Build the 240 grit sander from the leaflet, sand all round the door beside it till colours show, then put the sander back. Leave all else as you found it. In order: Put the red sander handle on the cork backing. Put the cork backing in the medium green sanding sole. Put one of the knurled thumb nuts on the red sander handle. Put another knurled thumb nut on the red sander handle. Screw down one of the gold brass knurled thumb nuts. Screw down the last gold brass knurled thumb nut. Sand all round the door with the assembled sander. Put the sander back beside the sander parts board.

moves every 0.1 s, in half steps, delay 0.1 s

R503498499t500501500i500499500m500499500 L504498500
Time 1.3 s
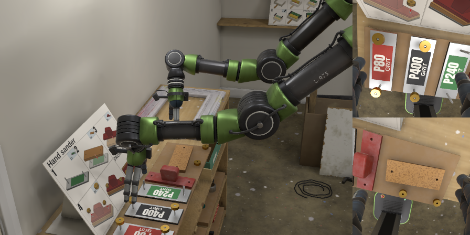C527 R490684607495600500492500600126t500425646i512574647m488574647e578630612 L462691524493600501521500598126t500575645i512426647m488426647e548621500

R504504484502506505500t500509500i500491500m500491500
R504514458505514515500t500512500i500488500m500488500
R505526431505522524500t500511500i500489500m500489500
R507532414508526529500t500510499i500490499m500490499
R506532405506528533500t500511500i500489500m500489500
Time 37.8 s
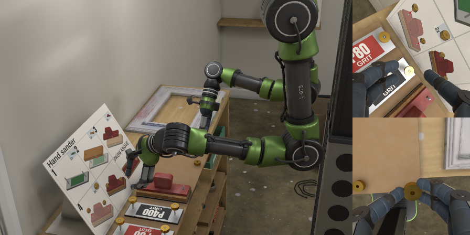C527 R515698631479598506522499597017t500482645i512516646m488517647e607651605 L462688530454589505451470582036t500527646i512474646m488474647e582650505

R428432548516492541500t500506498i500495498 L583514609497528492500
R434444546513492536500 L583516609497528492500
R446450536512494529500m500493498 L583520608497528492500
R467464523507496520500t500507498i500496499 L583520608498528495500
L583520608498528495500
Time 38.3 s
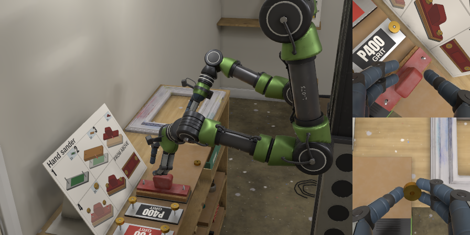C527 R503687639458590512518495598017t500482645i512516646m488517647e604652607 L476691550460591509464475590036t500527646i512474646m488474647e586649499

L586524607498528495500
L585526608499528493500
R501498498502500501500 L583528608499530493500
L582528607500530494500
R503500499 L582530607500528496500
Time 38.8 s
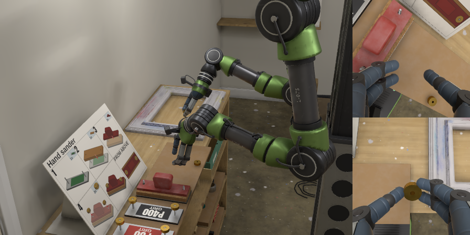C527 R501686640455588513518495598017t500482645i512516646m488517647e603652607 L493696572466593515481478596036t500527646i512474646m488474647e582649491

L582532605500528496500
L576532598500526496500
L569530589502524496500
L557524573502520496500
L547520560502516496500
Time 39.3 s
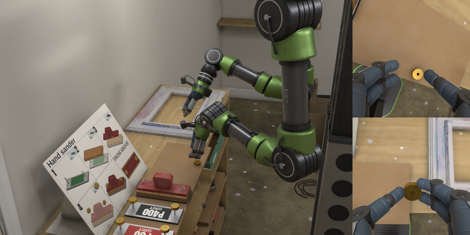C527 R502686640455588513518494598017t500482645i512516646m488517647e603652607 L509703593471594520500479598036t500527646i512474646m488474647e572651492

L532512539
L518506520501506498500
hold
hold
hold
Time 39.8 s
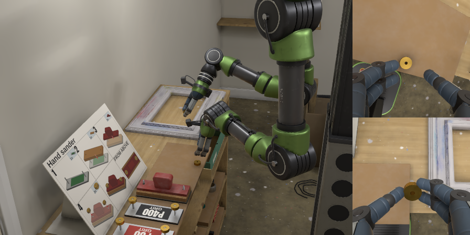C527 R502686640455588513518494598017t500482645i512516646m488517647e603652607 L513704598474594522504479598036t500527646i512474646m488474647e569651494

hold
hold
hold
R502498496 L502500496
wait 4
L494514504491500490500
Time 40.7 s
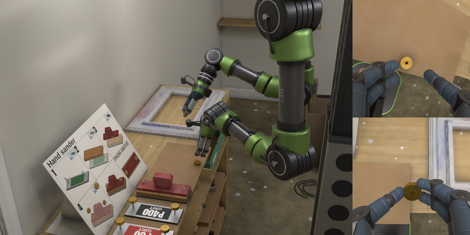C527 R502686640455588513518494598017t500482645i512516646m488517647e603652607 L513705598474594522504479598036t500527646i512474646m488474647e570651494

L488528508481500477500
L484540513474500470500
L485544511472500467500
L490546509474500468500
L494546504477500471500
